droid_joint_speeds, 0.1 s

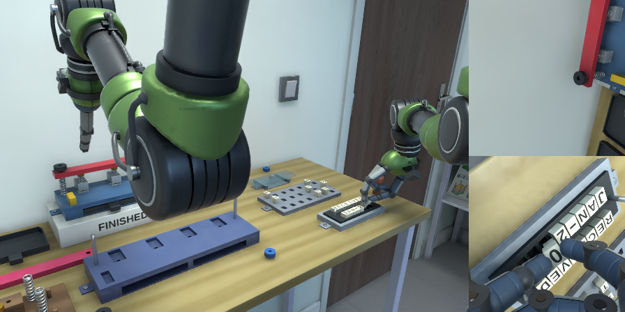R joints 44 -6 94 -7 -82 -103, 367 -413 50, 31 42 -85, 39 76 52, 0, tips 0 -4 143, 12 19 147, -12 -22 98. L joints 0 9 113 0 -105 0, 636 221 302, 83 0 -55, -55 0 -83, 126, tips 0 75 145, 12 -74 147, -12 -74 147. Torso joints 842. Base. Camera -135 384 471, 77 -55 -34, -58 -82 2

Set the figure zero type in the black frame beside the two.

[0.01, 0.02, -0.03, -0.01, -0.01, -0.01, 1.00, 0.000, 0.000, 0.000, 0.000, 0.000, 0.000, 0.000, 0.000, 0.000, 0.00, 0.00, 0.00, 0.00, 0.00, 0.00, 0.00, 0.000, 0.000, 0.000, 0.000, 0.000, 0.000, 0.000, 0.000, 0.000, 0.000, 0.000, 0.000, 0.00]
